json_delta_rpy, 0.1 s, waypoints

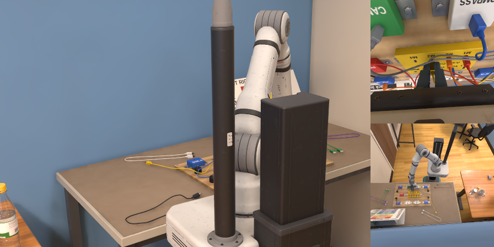R 454 -327 882, 58 5 -81, -8 100 1, 8. Base. Camera -1044 737 1576, 85 -43 -29, -46 -89 -3

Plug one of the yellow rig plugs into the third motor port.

{"arm": {"position": {"x": 0.1, "y": 0.9, "z": -6.1}, "rotation": {"roll": -0.2, "pitch": 0.5, "yaw": -0.1}, "grip": 0.00}, "base": {"forward": -0.1, "left": 0.0, "turn_left": 0.0}}
